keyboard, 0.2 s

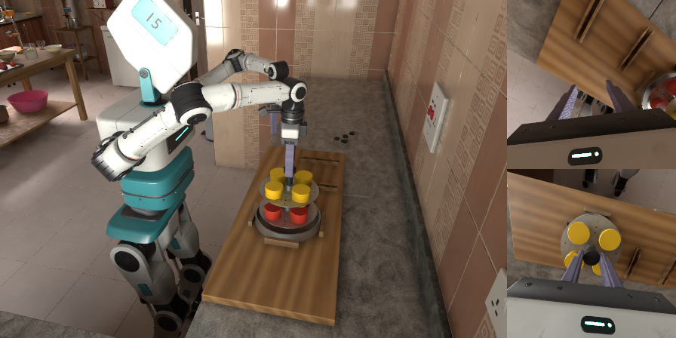R 107 596 990, 0 100 0, 17 0 99, 38. L 94 637 1324, 3 100 1, 45 0 -89, 71. Base. Camera 832, -1 51 86, 100 1 0

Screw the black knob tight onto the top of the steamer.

R> s1 e23 x37
